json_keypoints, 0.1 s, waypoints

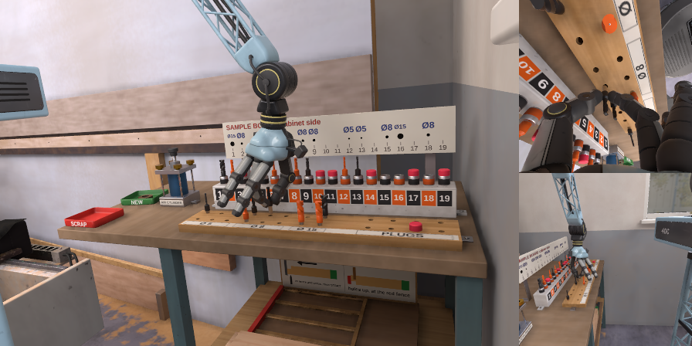R 469 -432 65, 10 15 -98, -72 69 3, 7, tips 0 -17 175, 30 117 163, 0 13 177, -30 117 163. Base. Camera -398 -556 311, 97 16 -20, 14 -98 -10
{"arm": {"points": [456.9, -449.8, 183.6, 478.4, -441.4, 65.0, 458.8, -422.8, 65.9], "thumb": [0.0, -17.0, 174.7], "index": [30.3, 117.5, 163.1], "middle": [0.0, 13.3, 176.8], "ring": [-30.3, 117.0, 163.4]}, "base": [0.0, 0.0, 0.000]}

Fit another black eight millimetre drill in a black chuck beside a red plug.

{"arm": {"points": [463.1, -523.0, 227.5, 481.7, -511.8, 109.1, 467.1, -498.2, 109.8], "thumb": [0.0, 6.2, 163.6], "index": [30.3, 104.8, 171.5], "middle": [0.0, -19.6, 158.8], "ring": [-30.3, 104.1, 172.0]}, "base": [0.3, 0.0, 0.000]}
